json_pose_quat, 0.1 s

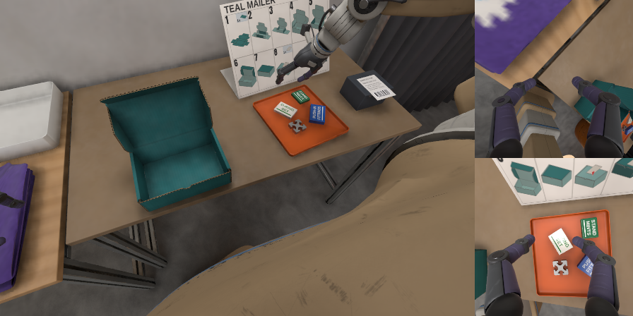R 463 -509 136, 44 4 -90, -26 -95 -16, 62, tips 0 -40 146, 0 39 147. L 441 269 148, 37 -19 -91, 52 -77 37, 60, tips 0 39 146, 0 -38 146. Base. Head -34 57. Camera 76 -40 590, 44 -30 -84, -56 -83 0
{"right": {"position": [0.463, -0.509, 0.136], "rotation": [0.052, -0.963, 0.144, -0.220], "gripper": 0.062, "thumb": [0.000, -0.040, 0.146], "index": [0.000, 0.039, 0.147]}, "left": {"position": [0.441, 0.269, 0.148], "rotation": [0.153, 0.928, 0.305, 0.149], "gripper": 0.060, "thumb": [0.000, 0.039, 0.146], "index": [0.000, -0.038, 0.146]}, "base": [0.000, 0.000, 0.000], "head": [-0.599, 1.001]}

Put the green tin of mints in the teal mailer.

{"right": {"position": [0.465, -0.556, 0.120], "rotation": [0.015, -0.964, 0.101, -0.245], "thumb": [0.000, -0.039, 0.146]}, "left": {"thumb": [0.000, 0.038, 0.146]}}
